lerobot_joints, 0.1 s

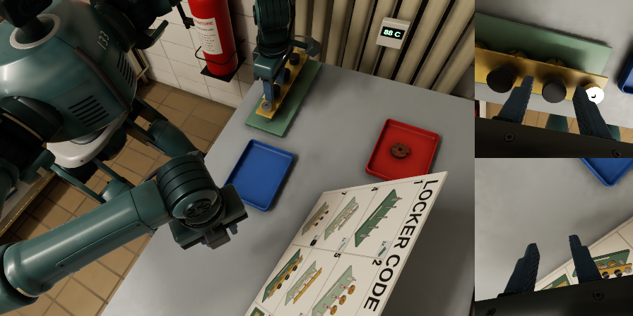R joints 112 36 -103 92 -73 90 92, 487 -166 127, 0 0 -100, 61 79 0, 38. L joints 97 53 -88 110 97 -96 -125, 427 222 87, -1 0 -100, -4 -100 0, 50. Torso joints 263. Base. Camera 650 -254 655, -33 39 -86, 89 44 -14
{"right_j1.pos": 111.7, "right_j2.pos": 36.4, "right_j3.pos": -102.8, "right_j4.pos": 92.3, "right_j5.pos": -72.7, "right_j6.pos": 89.6, "right_j7.pos": 91.8, "right_grip.pos": 35, "left_j1.pos": 96.7, "left_j2.pos": 52.8, "left_j3.pos": -87.6, "left_j4.pos": 109.9, "left_j5.pos": 97.0, "left_j6.pos": -96.0, "left_j7.pos": -124.6, "left_grip.pos": 45, "t1.pos": 262.5, "forward.pos": 0.0, "left.pos": 0.0, "turn_left.pos": 0.0}

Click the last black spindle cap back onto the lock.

{"right_j1.pos": 111.7, "right_j2.pos": 36.4, "right_j3.pos": -102.8, "right_j4.pos": 92.3, "right_j5.pos": -72.7, "right_j6.pos": 89.6, "right_j7.pos": 91.8, "right_grip.pos": 35, "left_j1.pos": 98.6, "left_j2.pos": 52.7, "left_j3.pos": -86.1, "left_j4.pos": 109.6, "left_j5.pos": 99.1, "left_j6.pos": -98.5, "left_j7.pos": -124.4, "left_grip.pos": 45, "t1.pos": 262.5, "forward.pos": 0.0, "left.pos": 0.1, "turn_left.pos": 0.0}
